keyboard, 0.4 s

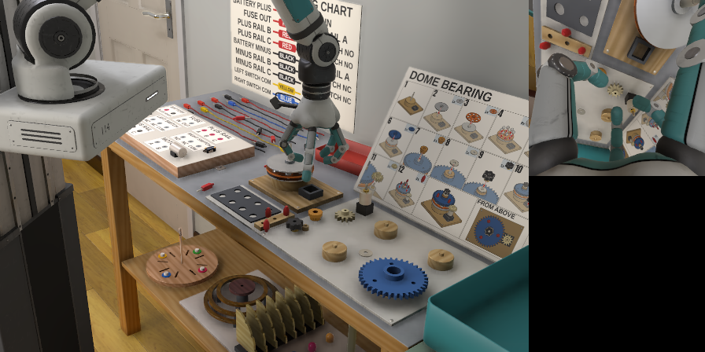R 110 567 1302, 0 100 0, 99 0 11, 46, tips 0 -31 133, 113 -37 129, 18 25 133, -18 25 133, -112 -37 130. Base. Camera 682, 0 42 91, 100 0 0

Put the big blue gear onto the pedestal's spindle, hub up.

> d34 f3 s89 q1
